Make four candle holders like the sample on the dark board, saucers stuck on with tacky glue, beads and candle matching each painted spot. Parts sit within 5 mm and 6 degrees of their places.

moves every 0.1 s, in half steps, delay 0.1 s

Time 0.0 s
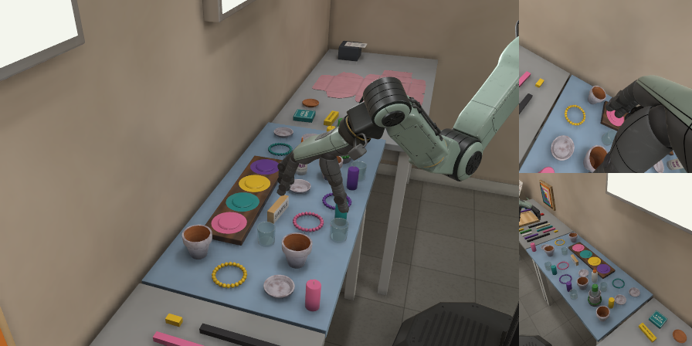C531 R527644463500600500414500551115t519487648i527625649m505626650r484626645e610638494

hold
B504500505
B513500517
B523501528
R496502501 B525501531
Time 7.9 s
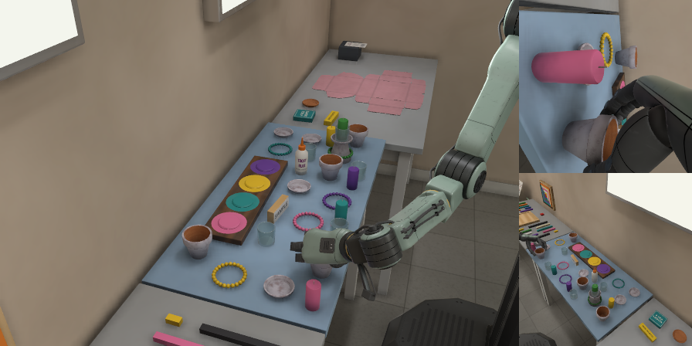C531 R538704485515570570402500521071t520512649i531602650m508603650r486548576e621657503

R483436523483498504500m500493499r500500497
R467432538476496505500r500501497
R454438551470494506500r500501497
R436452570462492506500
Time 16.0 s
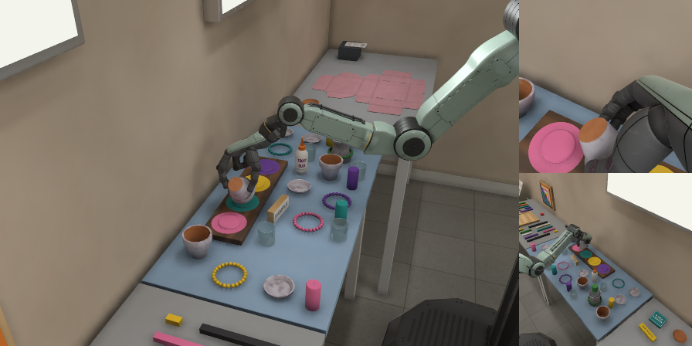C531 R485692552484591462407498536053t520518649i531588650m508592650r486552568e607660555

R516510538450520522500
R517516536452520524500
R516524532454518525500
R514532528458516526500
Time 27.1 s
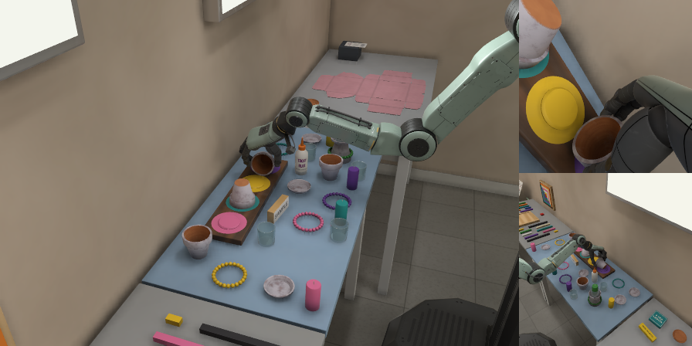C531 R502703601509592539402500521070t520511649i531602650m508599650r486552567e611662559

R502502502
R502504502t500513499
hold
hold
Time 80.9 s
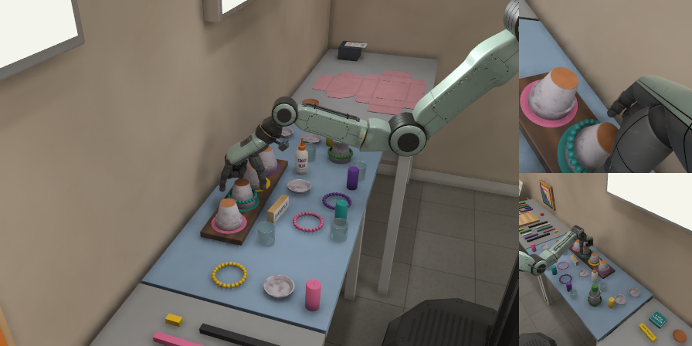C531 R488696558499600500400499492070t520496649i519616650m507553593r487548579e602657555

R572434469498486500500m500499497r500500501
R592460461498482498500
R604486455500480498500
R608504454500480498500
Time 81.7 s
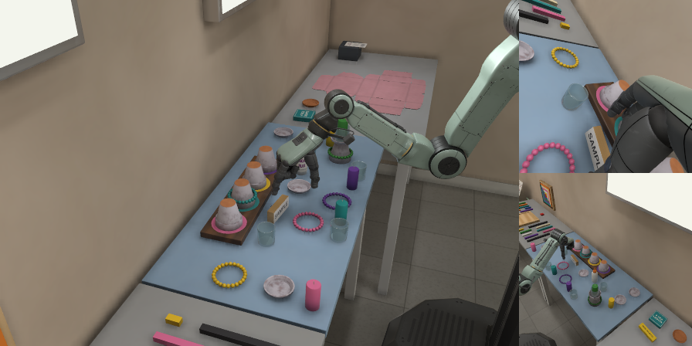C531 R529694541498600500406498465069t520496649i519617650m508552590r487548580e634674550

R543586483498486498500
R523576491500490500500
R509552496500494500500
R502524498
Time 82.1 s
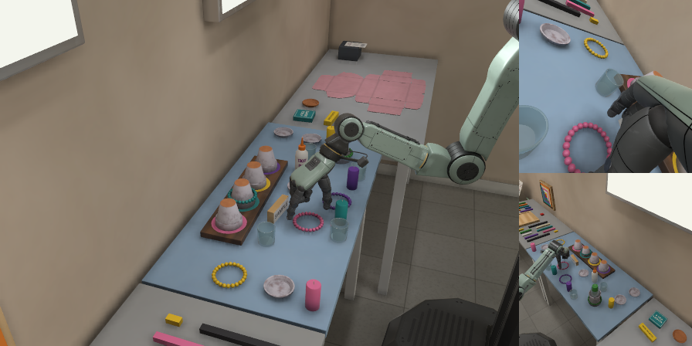C531 R535710539499600500409499458069t520496649i519617650m508552590r487548580e644676549

hold
hold
hold
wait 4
R500512500
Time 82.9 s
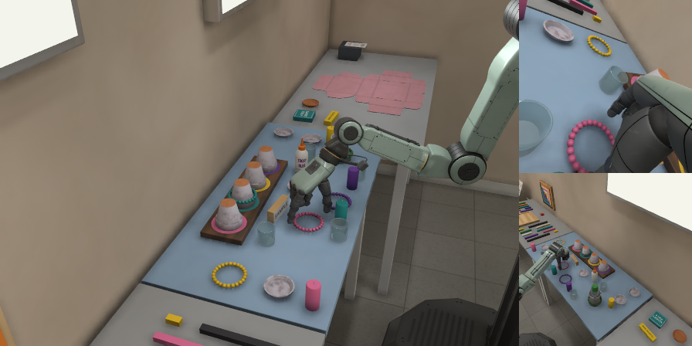C531 R535711539499600500409499458069t520496649i519617650m508552590r487548580e644676549

R500524500
R500526500
R500520500
R500510500
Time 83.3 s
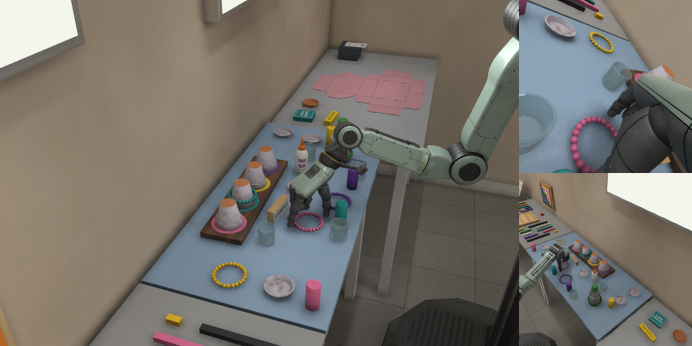C531 R535715539499600500409499458069t520496649i519617650m508552590r487548580e645676549

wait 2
Rt500503500i500497500
Rt500507500i500494500
Rt500510500i500491500
Rt500513500i500489500
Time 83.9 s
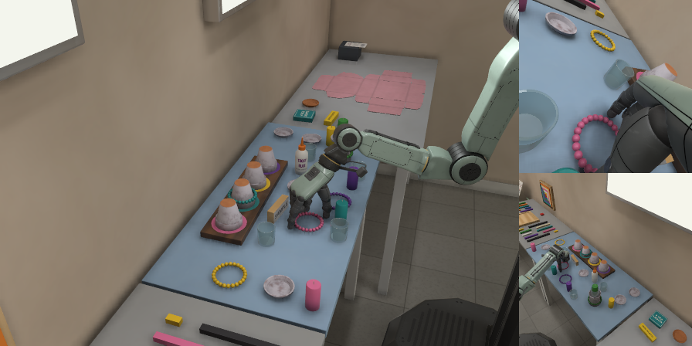C531 R535716539499600500409499458065t520498649i519613650m508552590r487548580e644676549

Rt500502500i500499500
Rt500506501i500496501m500500498r500500499
Rt500509501i501492501m501499496r500500496
Rt500511501i501489501
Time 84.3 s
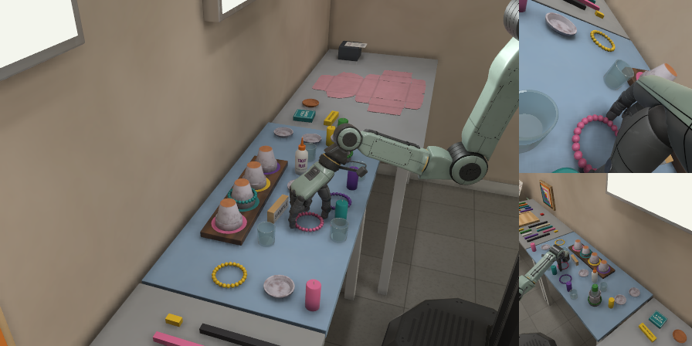C531 R535716539499600500409499458059t520503649i519609650m508552589r487548579e644676549

Rm500500496r500500496
Ri500491500m500500496r500500497
Rm500500496r500500497
Rm500500496r500500497
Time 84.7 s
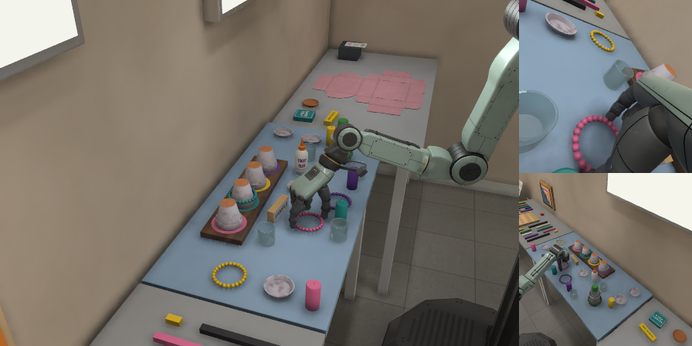C531 R535716539499600500409499458057t520503649i519607650m508552584r487548574e644676549

R500490500m500500496r500501497
R498462500
R482430498m500500497r500501497
R464410496
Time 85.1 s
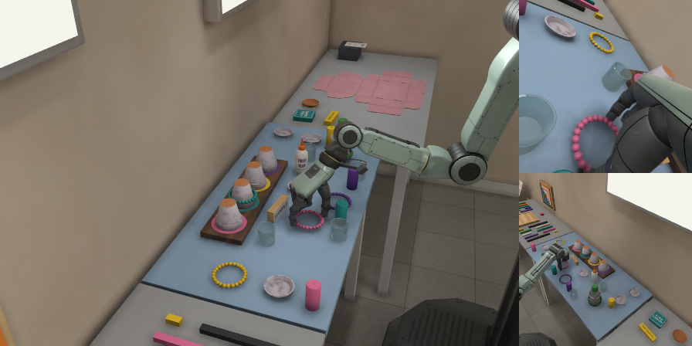C531 R534710539499600500409499458057t520503649i519607650m508552579r487549571e641676549

R440412495m500501498r500501497
R416426492
R402444491
R393460491m500501499r500502499
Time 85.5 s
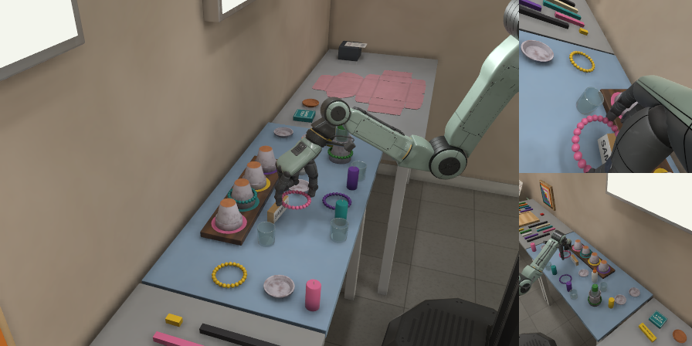C531 R519692537499600500409499458057t520503649i519607650m508553577r487550568e620668550

R390474490
R390484488
R396492490
R404498491
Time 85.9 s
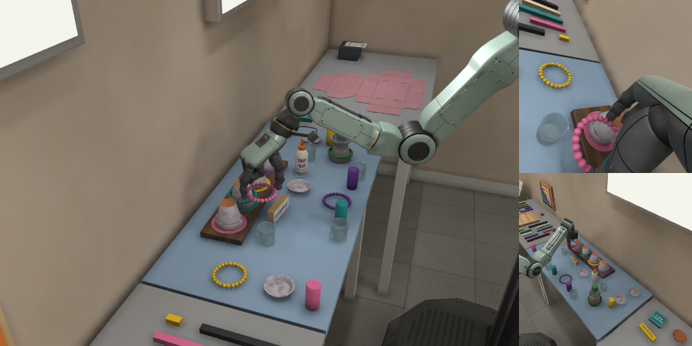C531 R495687535500600500409500457058t520504649i519607650m508554576r487552567e599654550

R418506492
R442518495
R464524496
R484516499
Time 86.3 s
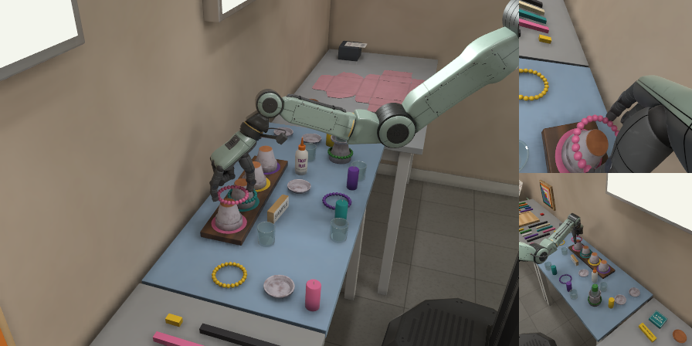C531 R479689533501600500409500458058t519504649i519607650m508554576r487552567e588644549

hold
hold
hold
hold
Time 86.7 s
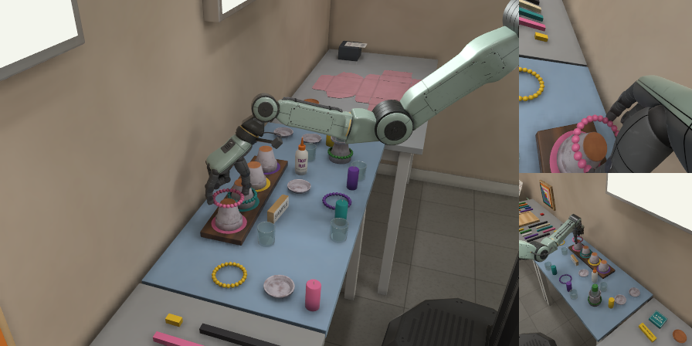C531 R477690533499600500409499458058t519504649i519607650m508554576r487552567e589644549

R500520500
R500540500
R502550500
R500548500
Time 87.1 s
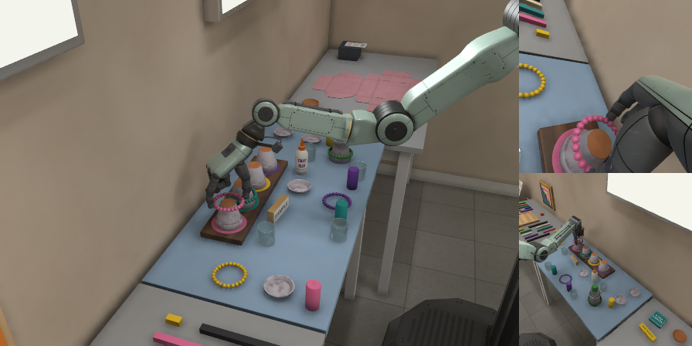C531 R477696533499600500409499458058t519504649i519607650m508554576r487552567e589645549

R500538500
R500526500
R500512500
hold
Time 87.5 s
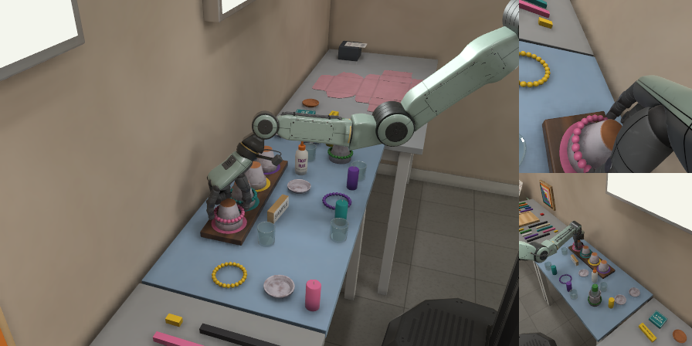C531 R477704533499600500409499458058t519504649i519607650m508554576r487552567e589645549

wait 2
Rt500508500i501493500
Rt500503500i500498500
Rt500499500i500501500
hold
Rt500499500
Rt500499500i500501500
Rt500497500i500503500
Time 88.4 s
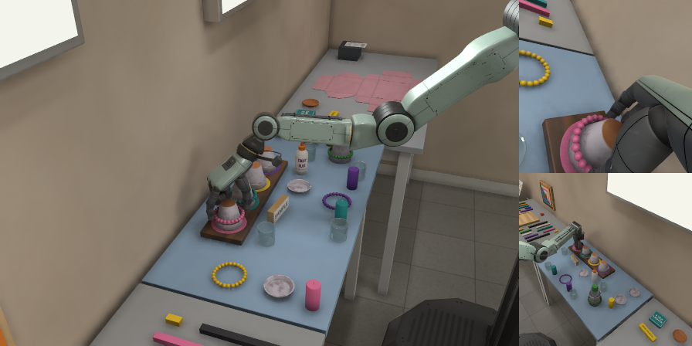C531 R477704533499600500409499458060t519502649i519609650m508554576r487552567e589645549

Rt500493500i500507500m500499503r500498504
Rt500495500m500497506r500497507
Rm500499511r500497509
R501500496m500500509r500498508
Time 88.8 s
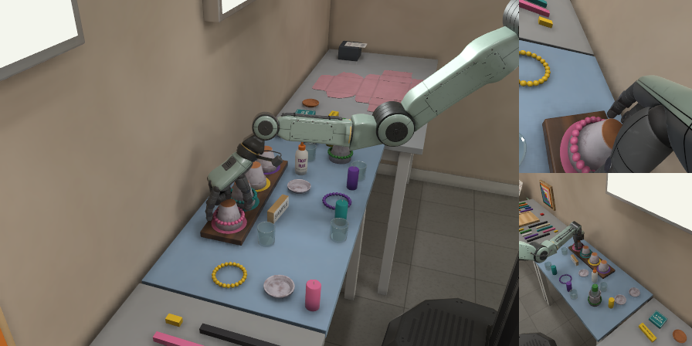C531 R477703533499600500409499458069t519496649i519616650m508552580r487550572e589645549

R500484480m500500508
R502466455500502498500m500501509r500500503
R503470419500506500500m500501505
R506488387500508500500m500501500r500500501
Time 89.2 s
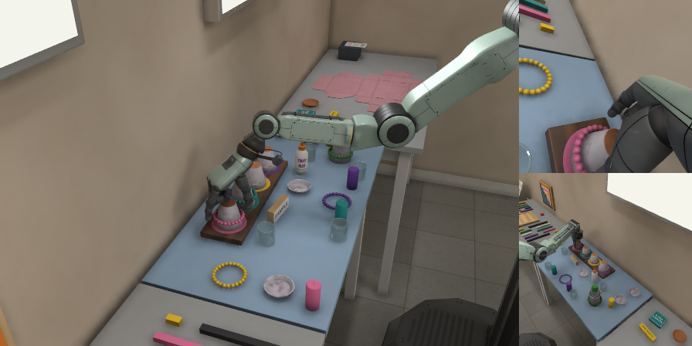C531 R478699526499600500409499459069t519496649i519616650m508552591r487548579e590646544

R508500371500508500500r500500501
R506506370500510500500
R504522380500510500500
R505538395500508502500
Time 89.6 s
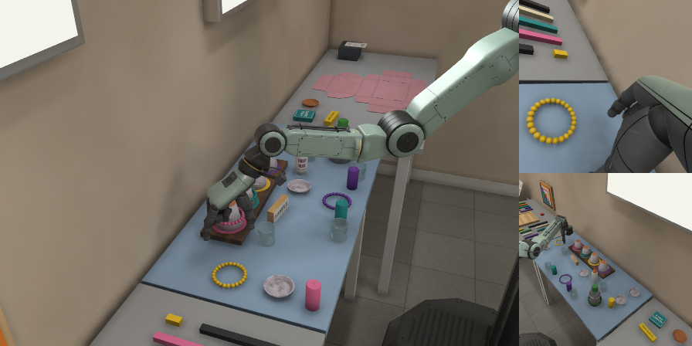C531 R479700498500600500406500466069t519496649i519616650m508553590r487548580e590643530

R506552428500506502500
R502556462
R501534488
hold
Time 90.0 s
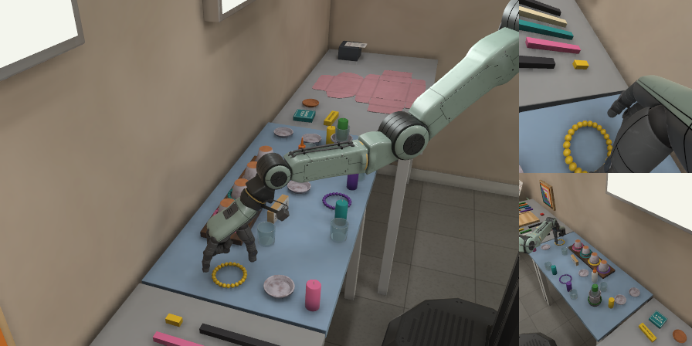C531 R480711484500600500405500469069t519496649i519616650m508553590r487548580e589640523

R500500502
R500500502
hold
hold
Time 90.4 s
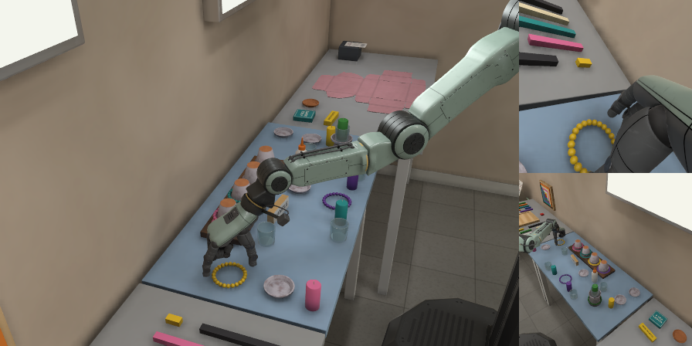C531 R480711484499600500405499469069t519496649i519616650m508553590r487548580e589640524

hold
hold
R500500502
hold
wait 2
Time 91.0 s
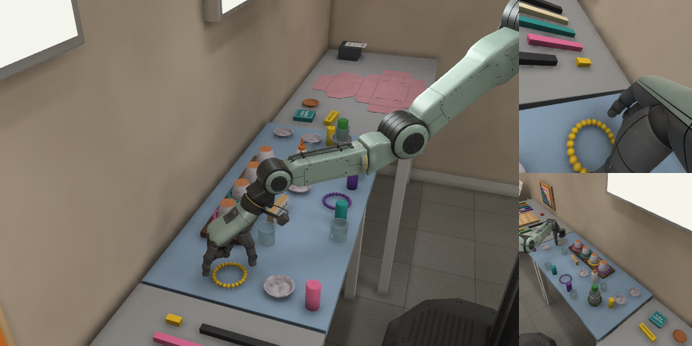C531 R480711484499600500405499469069t519496649i519616650m508553590r487548580e589640524

R500512500500502500500
R500524500
R500526500
R500520500
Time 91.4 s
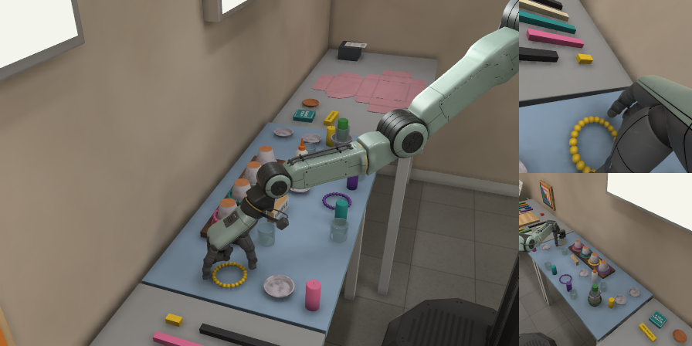C531 R480715484499600500405499470069t519496649i519616650m508553590r487548580e588639523

R502510500
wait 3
Rt500503500i500496500
Rt500506500i500493500
Rt500510500i500490500
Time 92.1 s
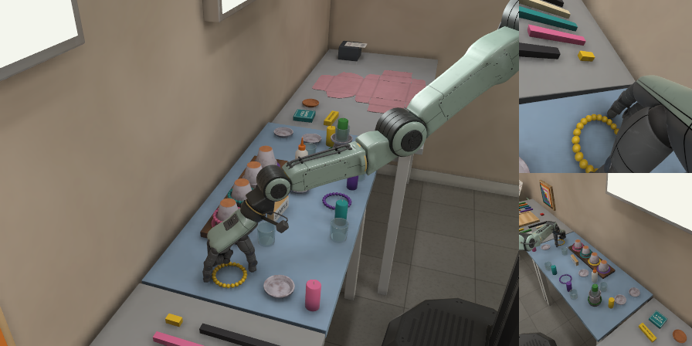C531 R480716484499600500405499470066t519497649i519613650m508553590r487548580e587638523

Rt500512500i500489500
Rt500511500i500495500
Rt500502500i500499500
Rt501505501i501495501m500500498r500500499
Rt501509501i501490501m500499496r500500496
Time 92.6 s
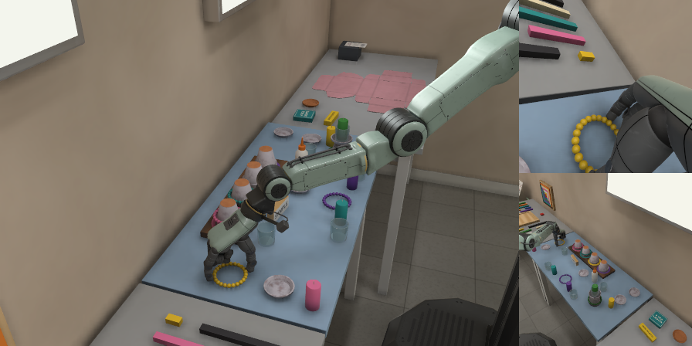C531 R480716484499600500405499470059t519502648i519608650m508553590r487548580e587638523

Rt501511501i501488501
Rm500500496r500500496
Rm500500496r500500497
Rm500500496r500500497
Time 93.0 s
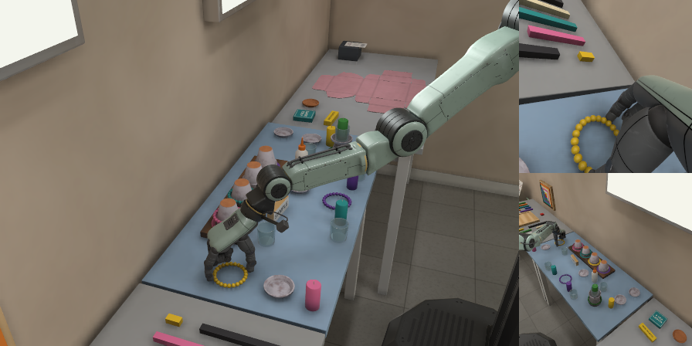C531 R480716484499600500405499470058t519502649i519606650m508552584r487548575e587638523

R502490502m500500496r500500497
R501462504m500500496r500501497
R501434515500498500500
R504422529m500500496r500501497
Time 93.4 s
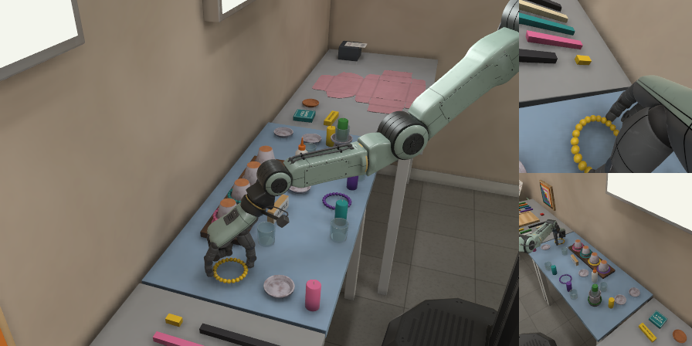C531 R480706486499600500405499469057t519503649i519606650m508552579r487549571e590642525

R509422545500498500500
R510428568500496500500
R513438591500496498500m500502499r500501498
R515452610500496498500
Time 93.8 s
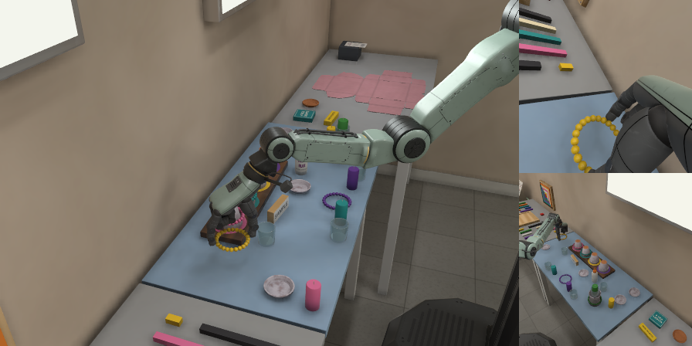C531 R482692500498600500406498467057t519503649i519606650m508553576r487550569e594648532

R518466616500496498500
R519480621500496498500
R517488620500494498500
R519494621500494498500
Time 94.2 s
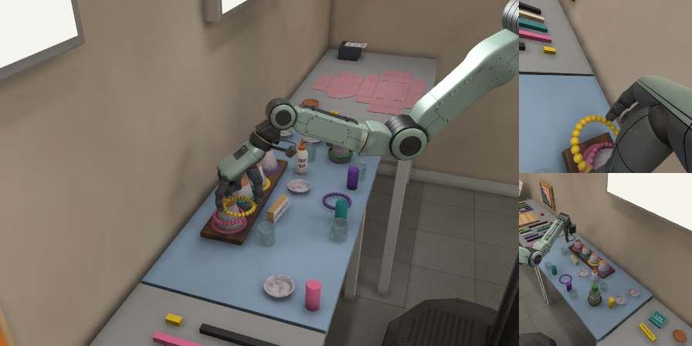C531 R486687526499600500407499464058t519503649i519606650m508554576r487551568e597652545

R519498621500496498500
R519500621500496498500
R519500621500496500500
R519500621500496500500
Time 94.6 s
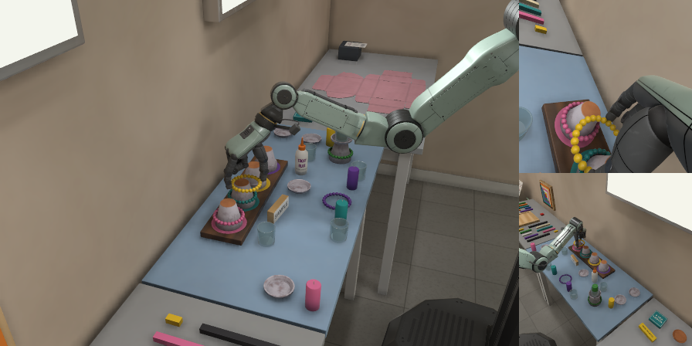C531 R490686553499600499408498461058t519503649i519606650m508554576r487551568e599653557

R517500618500496498500
R517500612
R516504604500498500500
R514514579
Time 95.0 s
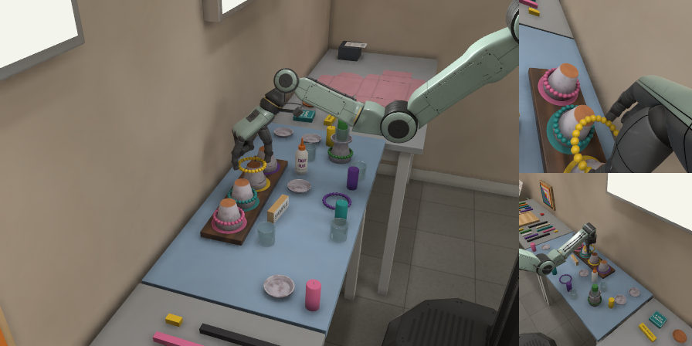C531 R494687578499600499409499458058t519503649i519606650m508554576r487551568e599651570

R507522551502498498500
R505518526
hold
hold
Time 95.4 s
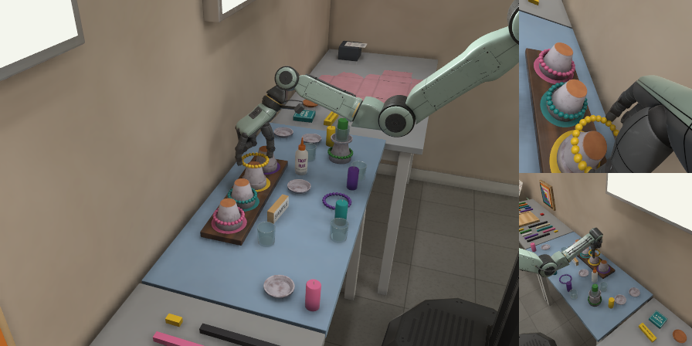C531 R495690585500600500410499457058t519503649i519606650m508554576r487551568e599651573

hold
R500500500
hold
R498510500
R498528500
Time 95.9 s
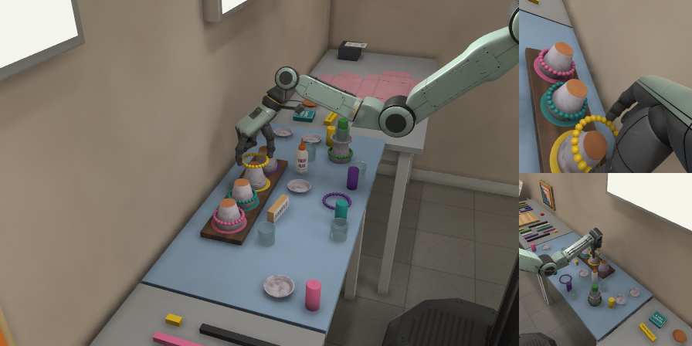C531 R495690585500600500410500457058t519503649i519606650m508554576r487551568e599651573

R500542500
R500550498
R500546500500500502500
R500534500
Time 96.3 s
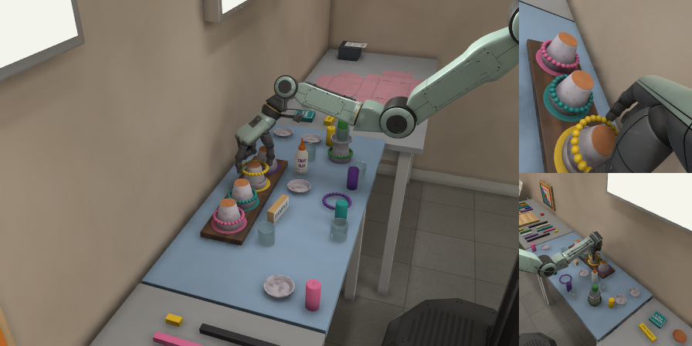C531 R495700585500600500410500457058t519503649i519606650m508554576r487551568e601652572

R500520500
hold
hold
Rt500509500i501492500r500501500
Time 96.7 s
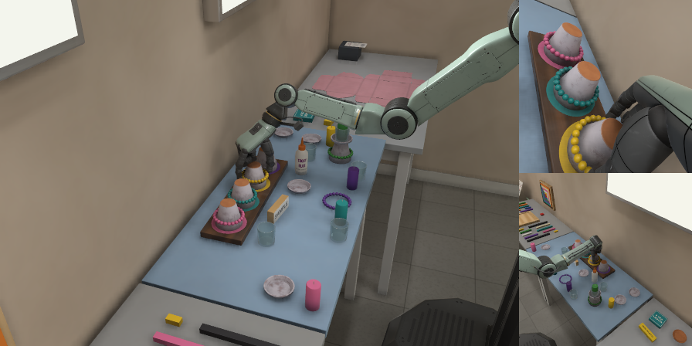C531 R495704585499600500410499457058t519503649i519606650m508554576r487551568e601652572

Rt500503500i500497500
Rt500499500i500501500r500499500
Rr500499500
Rt500499500i500501500
Rt500499500
Rt500497500i500503500
Rt500494500i500507500m500500503r500499503
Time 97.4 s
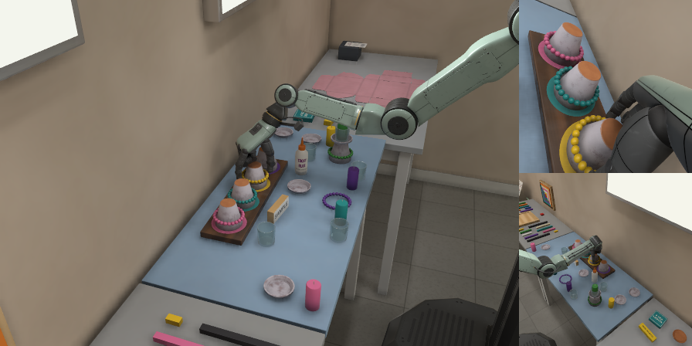C531 R495704585499600500410499457062t519500648i519609650m508554576r487550568e601652572

Rt500496500i500507500m500501506r500499506
Ri500505500m500499509r500500508
R500498500m500499513r500499507
R500476500m499498511r500499506
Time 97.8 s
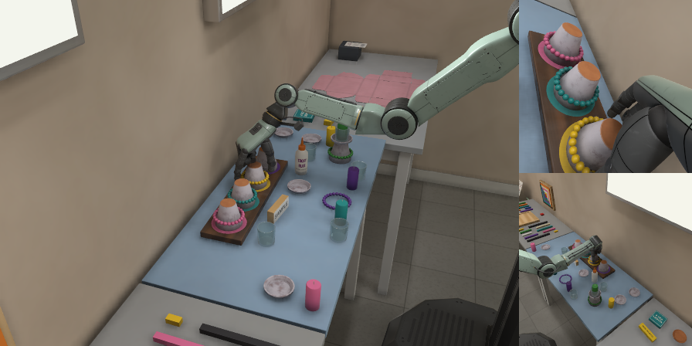C531 R495703585499600500410499457069t519496648i519616650m508553588r487549576e601652572

R502452498m499500510r500499504
R524440491m500500502
R551442482m500500498
R573458477
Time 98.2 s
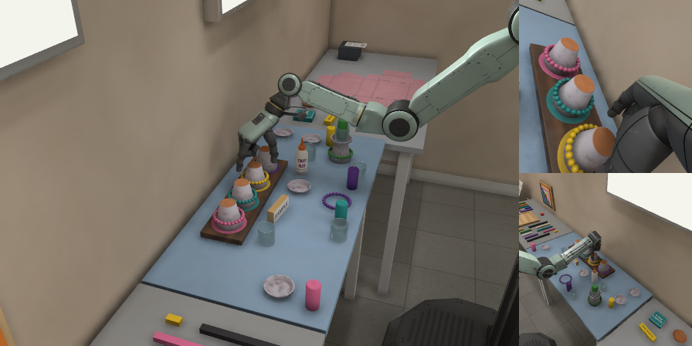C531 R501692583498600500410498457069t519496648i519616650m508553592r487548579e605655571

R588480474
R601496471m500500499
R605500468498500498500
R610504465
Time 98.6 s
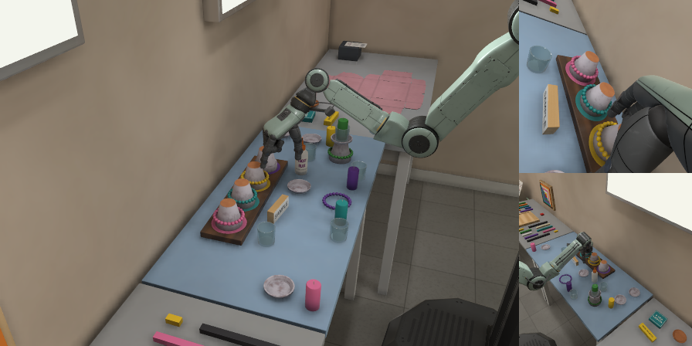C531 R522689577498600500409498458069t519496648i519616650m508552590r487548579e621667565

R612512465
R610520465
R606532466
R597548470
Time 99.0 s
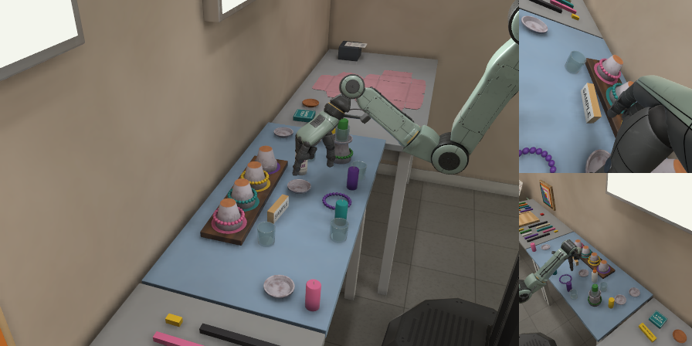C531 R549694568498600500409498458069t519496648i519616650m508552590r487548579e643675557

R579566474
R557574482
R533568491
R513552497
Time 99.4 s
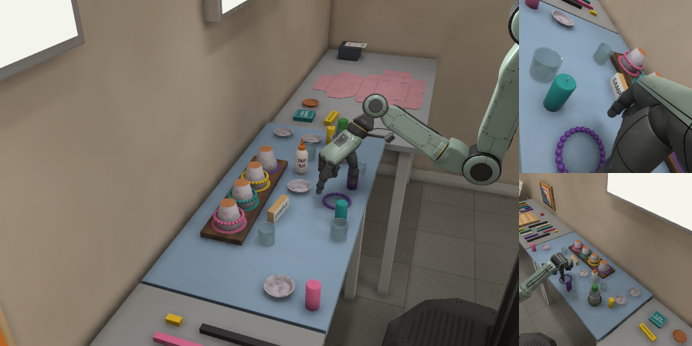C531 R559707565499600499409498458069t519496648i519616650m508552590r487548579e659678550

R504528499
hold
hold
hold
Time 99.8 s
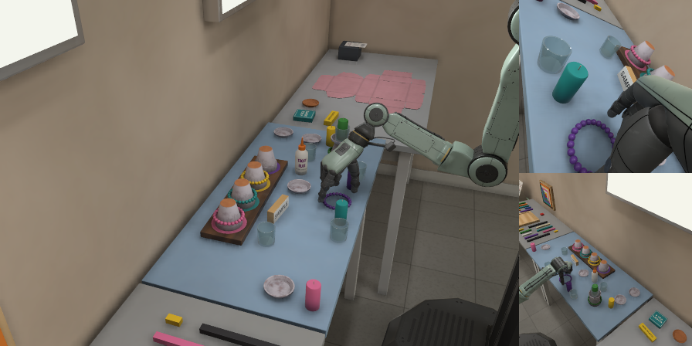C531 R560711565499600499409499458069t519496648i519616650m508552590r487548579e661678549

hold
R498512500
R500524500
R500526500
